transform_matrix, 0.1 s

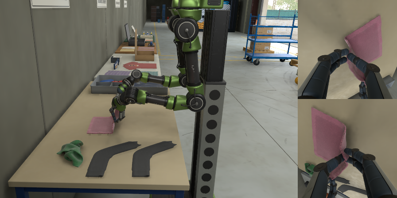R 450 -109 919, 20 29 -94, -82 -47 -32, 0, tips 0 -8 144, 12 1 146, -12 1 145. L 451 107 917, 20 -30 -93, 81 -48 32, 0, tips 0 9 146, 12 -5 147, -12 -7 146. Base. Camera 254 1590 1556, 0 -95 -32, -100 -1 2
right matrix: 0.536 -0.821 0.197 0.450 -0.832 -0.474 0.288 -0.109 -0.143 -0.318 -0.937 0.919; gripper: 0.000; thumb: 0.000 -0.008 0.144; index: 0.012 0.001 0.146; middle: -0.012 0.001 0.145
left matrix: 0.546 0.814 0.195 0.451 0.824 -0.482 -0.297 0.107 -0.148 0.323 -0.935 0.917; gripper: 0.000; thumb: 0.000 0.009 0.146; index: 0.012 -0.005 0.147; middle: -0.012 -0.007 0.146
base: 0.000 0.000 0.000

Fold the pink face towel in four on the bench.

right matrix: 0.536 -0.820 0.200 0.439 -0.832 -0.473 0.289 -0.109 -0.143 -0.321 -0.936 0.909; thumb: 0.000 0.016 0.129; index: 0.012 -0.019 0.134; middle: -0.012 -0.017 0.135
left matrix: 0.547 0.812 0.202 0.439 0.825 -0.481 -0.297 0.107 -0.144 0.330 -0.933 0.907; thumb: 0.000 -0.021 0.127; index: 0.012 0.018 0.134; middle: -0.012 0.015 0.135
